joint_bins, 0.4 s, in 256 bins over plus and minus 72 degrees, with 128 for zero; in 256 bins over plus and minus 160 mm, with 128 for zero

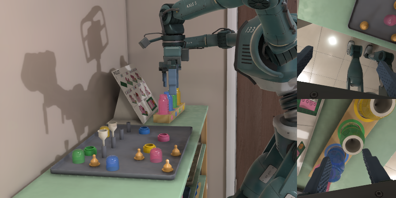R joints 91 74 -97 59 -87 85 -139, 440 -620 169, 1 0 -100, -83 -56 0, 54. L joints -30 123 39 121 116 -79 48, 366 274 294, 0 0 -100, 0 -100 0, 110. Torso joints 388. Base. Camera 300 1373 468, 13 -97 -19, -99 -12 -3

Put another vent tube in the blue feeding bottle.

127 121 131 147 126 129 157 124 128 128 128 128 128 128 128 255 128 128 128 128
